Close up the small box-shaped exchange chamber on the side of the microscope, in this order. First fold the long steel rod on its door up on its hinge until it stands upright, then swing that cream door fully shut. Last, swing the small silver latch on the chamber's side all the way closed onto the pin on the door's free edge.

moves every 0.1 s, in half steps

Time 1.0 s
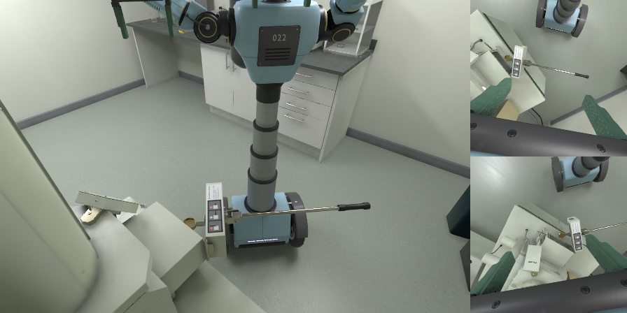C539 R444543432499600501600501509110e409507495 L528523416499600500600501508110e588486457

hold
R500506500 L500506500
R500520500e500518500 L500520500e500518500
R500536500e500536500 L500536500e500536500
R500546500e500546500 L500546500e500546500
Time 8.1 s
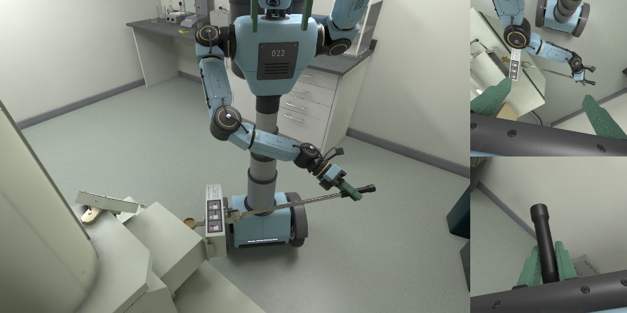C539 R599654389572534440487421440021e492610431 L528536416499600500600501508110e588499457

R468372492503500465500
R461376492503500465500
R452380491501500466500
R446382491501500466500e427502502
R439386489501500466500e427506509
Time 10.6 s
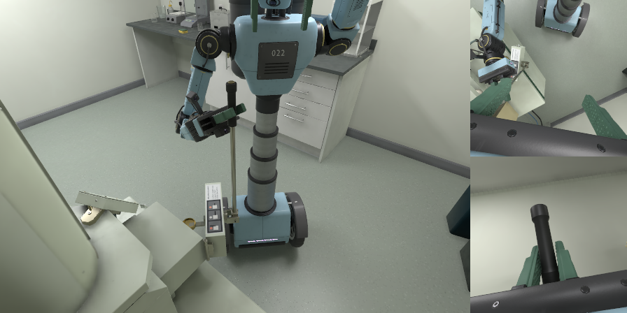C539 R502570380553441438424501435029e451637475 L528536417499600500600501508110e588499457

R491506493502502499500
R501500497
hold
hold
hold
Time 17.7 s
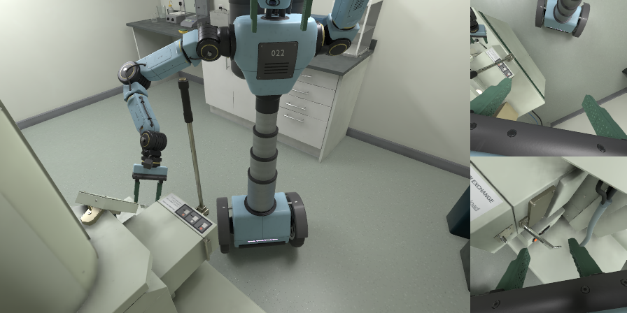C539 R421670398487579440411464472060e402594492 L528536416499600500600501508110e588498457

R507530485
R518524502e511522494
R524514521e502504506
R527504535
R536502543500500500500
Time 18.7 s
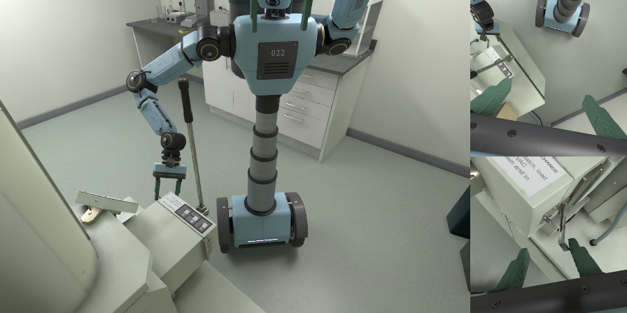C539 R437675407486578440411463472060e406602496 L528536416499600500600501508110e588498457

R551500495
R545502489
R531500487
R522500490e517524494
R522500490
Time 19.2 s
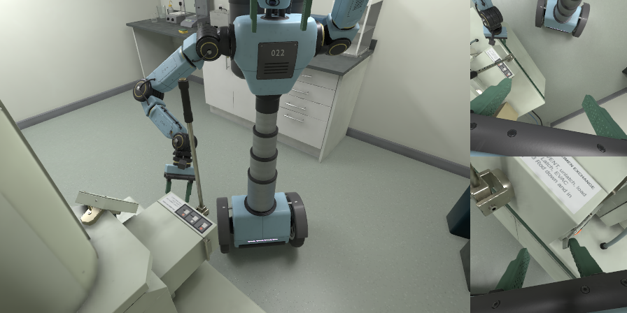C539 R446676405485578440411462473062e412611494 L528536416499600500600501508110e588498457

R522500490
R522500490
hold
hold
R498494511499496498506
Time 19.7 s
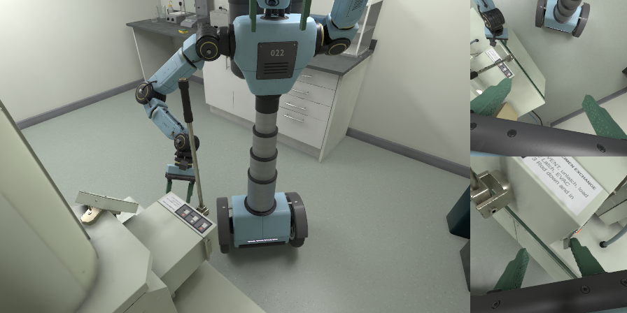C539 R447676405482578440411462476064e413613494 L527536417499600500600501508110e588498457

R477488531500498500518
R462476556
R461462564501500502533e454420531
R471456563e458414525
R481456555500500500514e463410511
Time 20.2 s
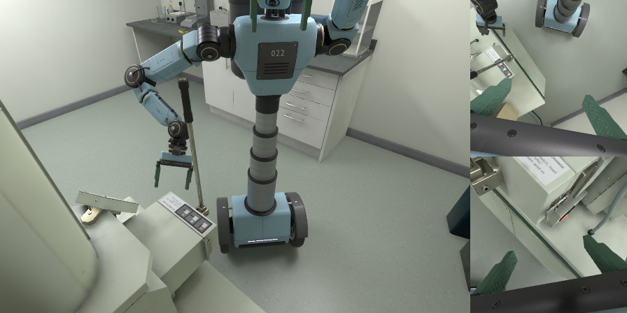C539 R440668418483579441411462475108e403595501 L528536416499600500600501508110e588499457

R488460544
R493470534
R496484518
hold
hold
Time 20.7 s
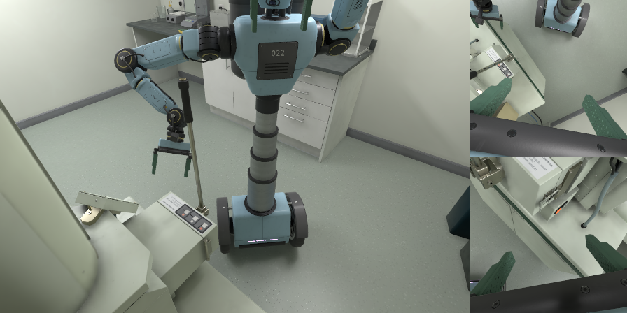C539 R438662425484578440411462475110e398582501 L528536416499600500600501508110e588499457

hold
hold
hold
hold
hold
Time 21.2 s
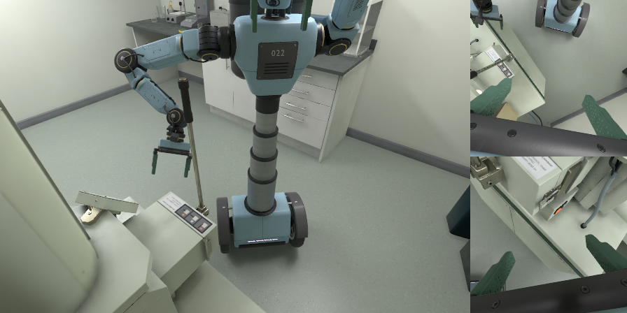C539 R438662425483579440411462475110e398582501 L528536416499600500600501508110e588499457

hold
hold
hold
hold
hold
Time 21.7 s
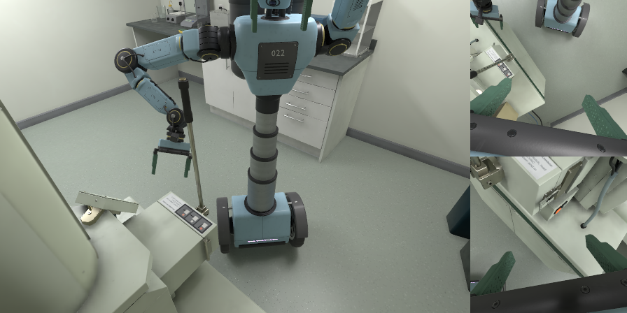C539 R438662425483579440411462475110e398582501 L528536416499600500600501508110e588499457

done
